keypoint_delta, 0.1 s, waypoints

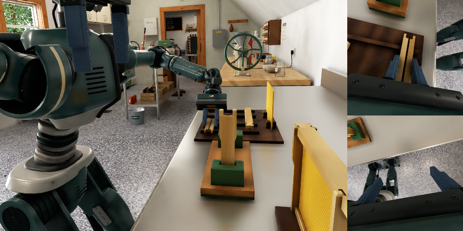R -95 18 408, -1 100 1, -22 0 -98, 110. L 117 294 995, -15 71 -69, -98 0 21, 27. Base. Camera 1224, -1 25 97, 100 4 0

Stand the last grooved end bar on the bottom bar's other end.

R499500501500501499502499498 L500485500510500498490500502 B500499500
